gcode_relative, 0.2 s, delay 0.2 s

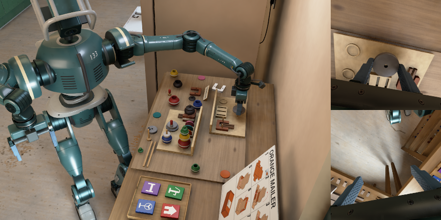R 392 -278 261, 0 0 -100, 0 100 0, 110. L 448 599 77, 1 0 -100, 71 -71 1, 55. Base. Camera 1287 -308 1088, -65 39 -65, 53 85 -2

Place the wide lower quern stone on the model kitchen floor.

T2 G91 G1 X-0.5 Y-0.9 Z-1.9 A0.0 B0.0 C0.0 S50.6
